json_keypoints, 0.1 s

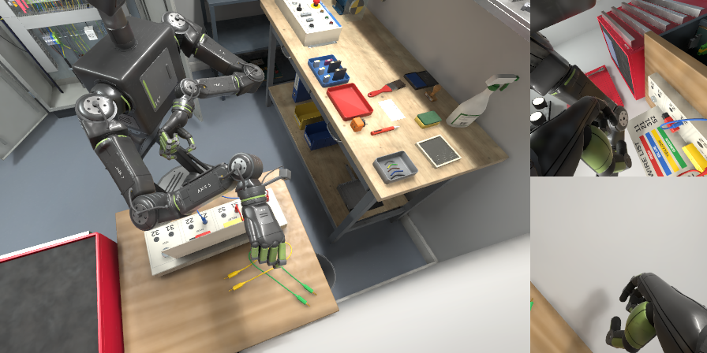R 616 -428 270, 14 -54 -83, 69 -55 47, 15, tips 17 26 106, 17 69 107, 6 44 75, -10 40 66, -22 39 60. L 266 -208 214, 71 -63 -31, 66 75 1, 15, tips 18 -25 106, 17 -68 108, 6 -43 74, -10 -40 66, -22 -40 59. Base. Camera 630 -563 894, -13 48 -87, 95 32 4
{"right": {"points": [600.0, -362.7, 369.6, 604.2, -418.4, 261.9, 628.7, -437.7, 278.7], "thumb": [17.3, 25.8, 106.4], "index": [17.1, 68.8, 107.2], "middle": [6.2, 43.7, 74.5], "ring": [-10.0, 40.0, 65.9], "little": [-21.7, 39.4, 59.9]}, "left": {"points": [179.8, -132.5, 250.8, 277.2, -194.7, 213.9, 254.0, -221.0, 213.6], "thumb": [17.5, -25.4, 106.2], "index": [17.1, -67.7, 107.8], "middle": [6.5, -43.3, 74.3], "ring": [-10.3, -40.2, 66.1], "little": [-21.8, -39.6, 59.3]}, "base": [0.0, 0.0, 0.000]}

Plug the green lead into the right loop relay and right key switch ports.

{"right": {"points": [600.7, -364.0, 368.7, 604.7, -419.4, 260.9, 629.3, -438.9, 277.7], "thumb": [17.2, 25.8, 106.4], "index": [16.9, 68.8, 107.2], "middle": [6.2, 43.7, 74.7], "ring": [-10.0, 39.9, 65.8], "little": [-21.3, 39.5, 59.3]}, "left": {"points": [180.4, -133.7, 250.6, 277.8, -195.9, 213.4, 254.5, -222.2, 213.2], "thumb": [17.5, -25.4, 106.0], "index": [17.0, -68.1, 107.5], "middle": [6.5, -43.3, 74.5], "ring": [-10.3, -40.4, 65.5], "little": [-21.6, -39.6, 59.3]}, "base": [33.7, 39.9, -0.039]}
